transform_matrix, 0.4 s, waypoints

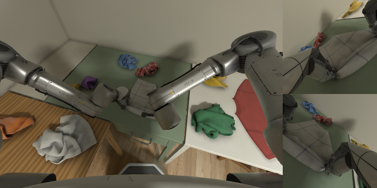R 426 -109 797, 0 0 -100, 95 -31 0, 0, tips 17 44 135, 25 54 136, 3 52 135, -11 50 131. L 506 89 797, 0 0 -100, -90 44 0, 0, tips 17 -40 136, 25 -52 135, 8 -51 136, -12 -52 132. Base. Head 0 53. Camera 127 1 1395, 60 0 -80, 0 -100 0
right matrix: 0.309 0.951 -0.002 0.426 0.951 -0.309 -0.003 -0.109 -0.004 -0.001 -1.000 0.797; gripper: 0.000; thumb: 0.017 0.044 0.135; index: 0.025 0.054 0.136; middle: 0.003 0.052 0.135; ring: -0.011 0.050 0.131
left matrix: -0.441 -0.897 -0.003 0.506 -0.897 0.441 -0.004 0.089 0.005 0.001 -1.000 0.797; gripper: 0.000; thumb: 0.017 -0.040 0.136; index: 0.025 -0.052 0.135; middle: 0.008 -0.051 0.136; ring: -0.012 -0.052 0.132
base: 0.000 0.000 0.000
head: 0.000 0.930

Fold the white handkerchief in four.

right matrix: 0.306 0.952 -0.006 0.428 0.952 -0.306 -0.004 -0.110 -0.005 -0.004 -1.000 0.803; thumb: 0.023 0.083 0.113; index: 0.019 0.031 0.125; middle: 0.006 0.041 0.129; ring: -0.011 0.051 0.132
left matrix: -0.434 -0.901 -0.022 0.508 -0.901 0.434 0.004 0.088 0.006 0.021 -1.000 0.803; thumb: 0.023 -0.086 0.112; index: 0.018 -0.030 0.124; middle: 0.005 -0.039 0.129
head: 0.001 0.931
